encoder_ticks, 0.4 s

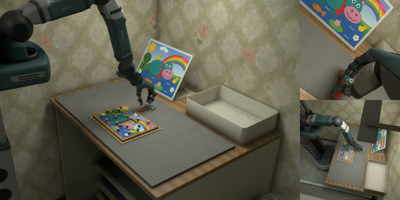R joints -5 69 98 -24 1, 618 70 55, 0 1 -100, 100 8 0, 27, tips 15 26 125, 21 67 125, 4 68 126. Torso joints 808. Camera -152 -1271 850, 46 77 -45, 86 -50 2
1985,2831,3161,1777,2062,27,15,26,125,21,67,125,4,68,126,808

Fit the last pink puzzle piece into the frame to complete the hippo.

1987,2855,3135,1779,2034,14,15,33,125,21,61,125,4,59,125,808
